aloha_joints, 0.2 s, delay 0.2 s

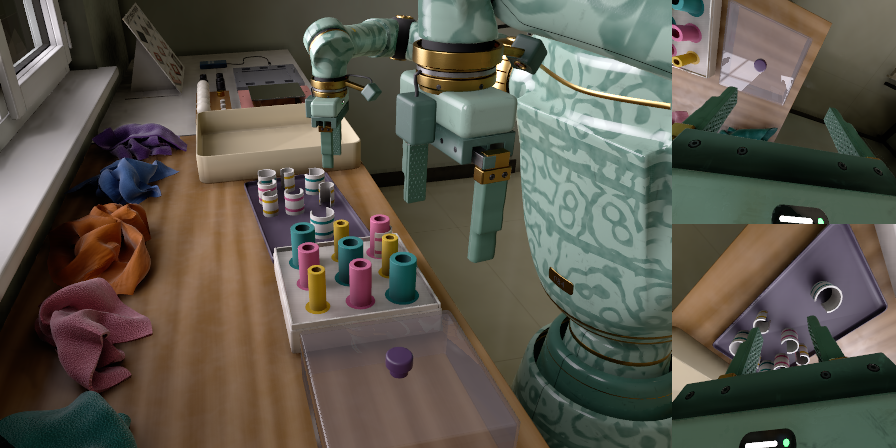R joints 115 80 -90 123 -124 119 -144, 429 -368 138, 0 0 -100, 54 84 0, 57. L joints 141 41 -99 91 163 -130 98, 528 229 309, 0 0 -100, 0 100 0, 110. Torso joints 181. Base. Camera 774 638 552, -29 -83 -47, -94 34 -2
[2.459, 0.722, -1.732, 1.586, 2.850, -2.269, 1.703, 1.00, 2.011, 1.394, -1.572, 2.149, -2.170, 2.082, -2.516, 0.52, 0.181, 0.000, 0.000, 0.000]

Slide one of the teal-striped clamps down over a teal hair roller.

[2.459, 0.721, -1.732, 1.585, 2.850, -2.269, 1.703, 1.00, 1.956, 1.555, -1.591, 1.956, -2.225, 2.032, -2.728, 0.52, 0.181, 0.000, 0.000, 0.000]
